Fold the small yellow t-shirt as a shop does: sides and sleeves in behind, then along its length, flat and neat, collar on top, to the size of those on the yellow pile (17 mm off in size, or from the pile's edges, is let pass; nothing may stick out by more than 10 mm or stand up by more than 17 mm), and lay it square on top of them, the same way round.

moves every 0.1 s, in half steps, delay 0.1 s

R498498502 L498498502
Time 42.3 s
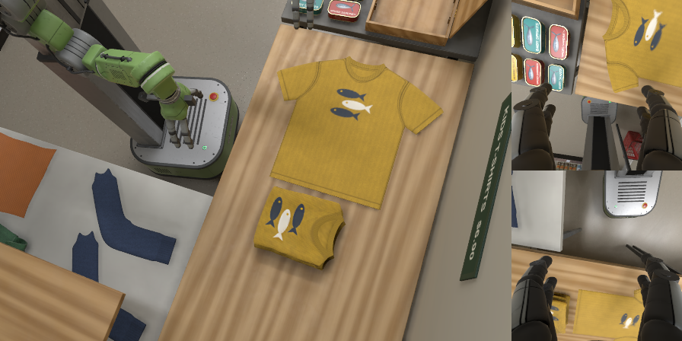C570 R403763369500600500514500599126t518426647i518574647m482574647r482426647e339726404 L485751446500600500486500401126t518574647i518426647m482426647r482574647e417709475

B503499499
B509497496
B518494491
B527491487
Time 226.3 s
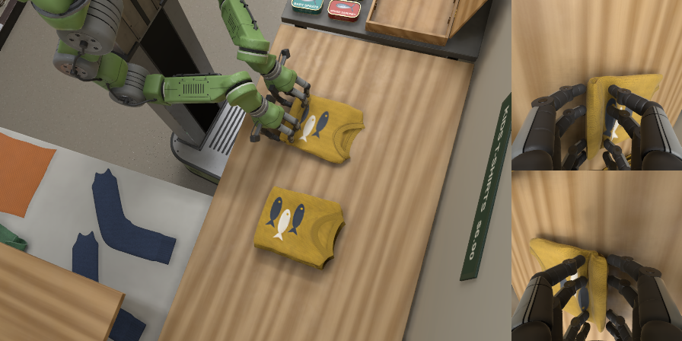C570 R465802371538591486414540530034t518475647i518524647m482525647r482475647e365748390 L474802398538591486586460470034t518525647i518475647m482475647r482525646e422757478

R494476504502502502500t500499500i500501500m500501500r500499500 L496476502500500502500t500501500i500499500m500499500r500501500
R494472502502502504500t500498500i500503500m500502500r500498500 L496474502502500504500t500502500i500498500m500498500r500502500
R496472502500502504500 L496472502502502504500
R496476502 L496476502
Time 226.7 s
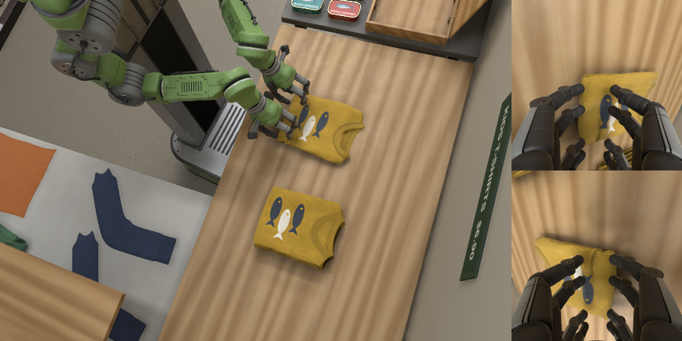C570 R464797372536592486413539531038t518473647i518527647m482527647r482473647e365747390 L474797399536592486587462469037t518527647i518473647m482473647r482527647e423756477

R496482502500502502500r500499500 L498482502i500499500m500499500
R498488502 L498490502
L498494500500500502500
hold
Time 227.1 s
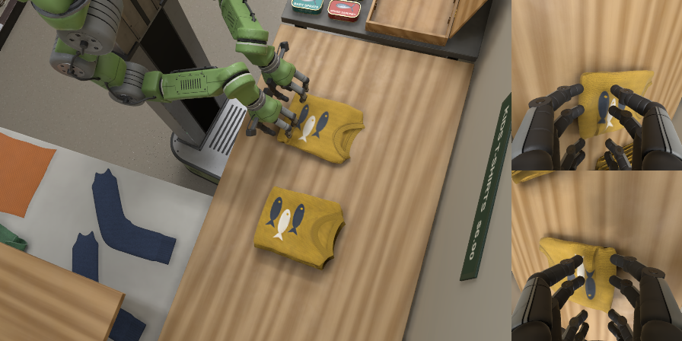C570 R463794372535593486413538532039t518473647i518528647m482527647r482473647e366746390 L473794399535593486587462468039t518527647i518473647m482473647r482527647e423756476

hold
L500500502
hold
hold
L500500502
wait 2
R496502502 L498504502500502500500
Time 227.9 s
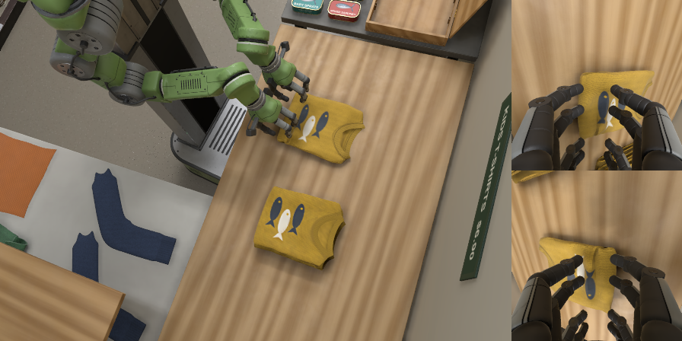C570 R463794372535593486413538532039t518473647i518528647m482527647r482473647e366746390 L474794399535593486587463468039t518527647i518473647m482473647r482527647e423756476

R494508502502502502500 L496508502
R492512504502504504500 L496512504502504502500
R490516506500506504500 L494516504502506504500
R490522506500504502500 L496520504
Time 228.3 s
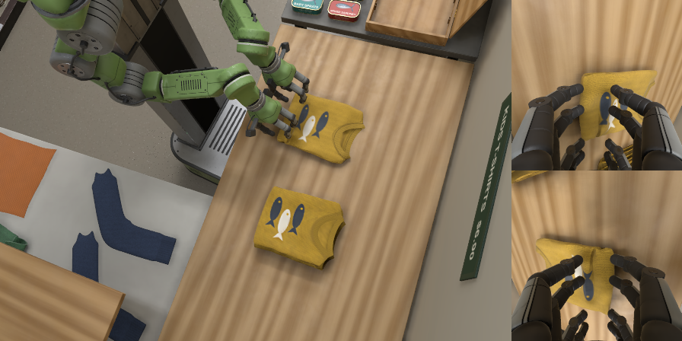C570 R462796372533593486413536534039t518473647i518528647m482527647r482473647e365746390 L473796399534593486587464466039t518527647i518473647m482473647r482527647e423756477

R492524506502504502500i500499500 L496524504500504502500
R494524504 L496524502500504502500
R496522502 L498524502
R498522502 L498522502
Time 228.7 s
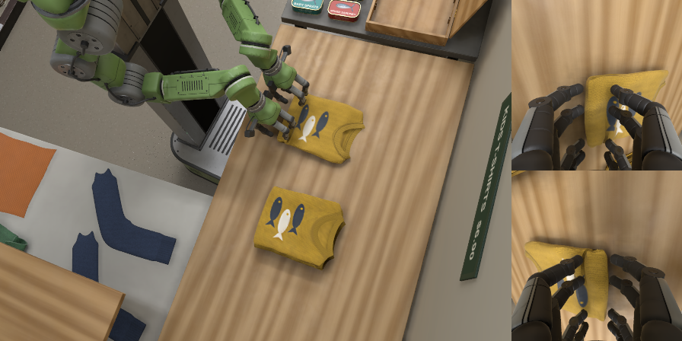C570 R461802373532594486414534537038t518473647i518527647m482527647r482473647e364747390 L472802400532594486586465463039t518527647i518473647m482473647r482527647e422757478

R500520502 L498520500
R500516500 L500516500
R500512500 L500512500
hold
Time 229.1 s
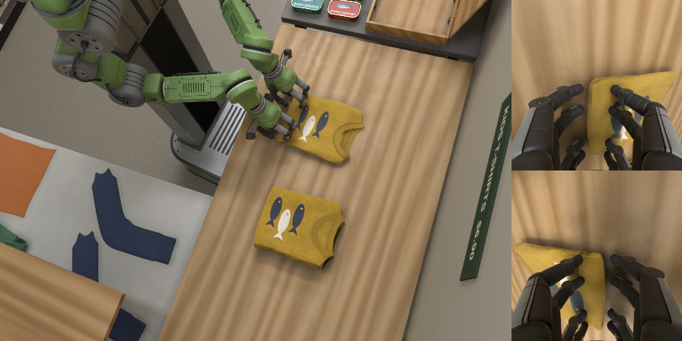C570 R461806373532594486414534537038t518473647i518527647m482527647r482473647e365748390 L472806400532594486586465463039t518527647i518473647m482473647r482527647e422757478

hold
hold
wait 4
R502502500502502506500t500503499i500496499m500496499r500504499 L502500498502500504500t500498499i500504499m500503499r500497499
R504502498502502508500t500508498i500489497m500489497r500511497 L504502498504500508500t500492498i500512497m500512497r500489497
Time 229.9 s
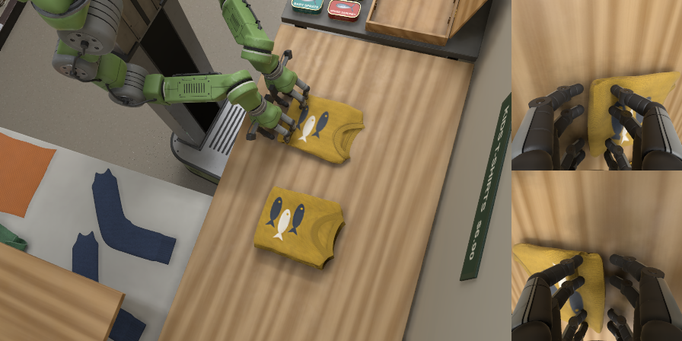C570 R461806373531594486413534537038t518473647i518527647m482527647r482473647e366748390 L472806400531594486586466463038t518527647i518473647m482473647r482527647e422757478

R506500498t500516495i500477492m500477492r500523492 L506502498t500483495i500524492m500524492r500476492
Rt500524491i500467485m500467485r500533485 Lt500475490i500535484m500535484r500465484
R500500500t500525488i500467482m500467482r500533482 L500500502t500474488i500534481m500534482r500466482
R500498500502500502500t500516493i500479490m500476489r500524488 L500498502500500502500t500481492i500523488m500525487r500474487
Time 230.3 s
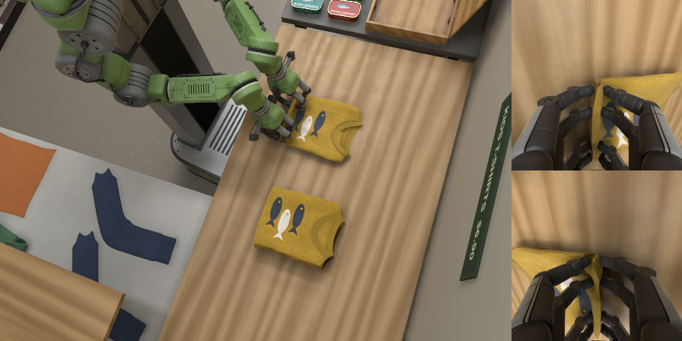C570 R462807373528595487413531538001t518489642i518506640m482508641r482490641e368748390 L474807399528595488588469463005t518513643i518492641m482490641r482511642e423757476

R500496500502500504500t500513495i500483493m500480492r500521491 L500496502502500504500t500483494i500520491m500522490r500476489
R500496500502500506500t500516493i500479490m500477489r500524489 L500496500502500506500t500481491i500525487m500526486r500472485
R502496500502500508500t500518491i500478487m500475486r500527486 L500496500502500506500t500479490i500527485m500528485r500470484
R502496500502500508500t500521490i500475485m500472483r500530483 L502496500504500508500t500478488i500529482m500530482r500468481
